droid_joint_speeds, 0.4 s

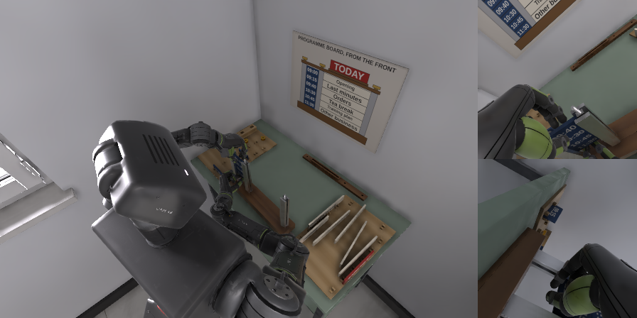R joints 39 -8 -96 80 -42 -63 9, 432 213 88, 97 -14 -22, 14 99 0, 0, tips 15 37 125, 16 56 126, 6 44 74, -10 40 66, -22 39 60. L joints 44 58 -44 131 46 -80 46, 436 208 212, 6 -1 -100, -97 22 -6, 16, tips 15 -31 124, 24 -62 125, 7 -63 125, -10 -41 59, -22 -40 54. Torso joints 427. Base. Camera -25 -291 939, 46 50 -73, 63 -76 -12

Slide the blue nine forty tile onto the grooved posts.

[0.00, 0.00, 0.00, 0.00, 0.00, 0.00, 0.00, 0.99, -0.001, 0.002, -0.002, 0.000, 0.000, 0.000, 0.000, 0.000, 0.000, 0.000, 0.000, 0.000, 0.000, 0.000, 0.000, 0.16, -0.02, 0.07, 0.00, 0.17, -0.14, -0.03, 0.82, 0.000, 0.000, 0.000, 0.000, 0.000, 0.000, 0.000, 0.000, 0.000, 0.000, 0.001, 0.003, 0.002, 0.005, 0.005, 0.000, 0.000, 0.000, 0.000]
